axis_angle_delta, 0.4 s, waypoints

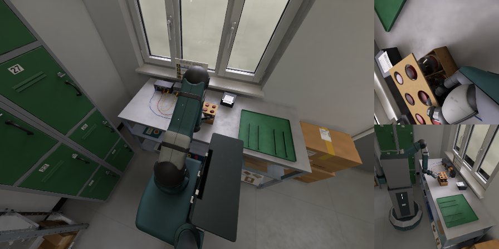R 56 -549 884, 20 -97 9, -27 -15 -95, 0, tips 13 40 123, 23 53 124, 5 55 123. Base. Head -72 54. Camera -37 104 1606, 18 -55 -81, -95 -32 0

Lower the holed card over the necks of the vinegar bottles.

position: 0.0 0.0 0.0; rotation: 0.05 -0.19 0.98 0.1; gripper: 1.1; thumb: 0.1 -0.7 0.1; index: 0.1 0.7 0.1; middle: 0.1 0.5 0.1
base: 0.0 0.0 0.0
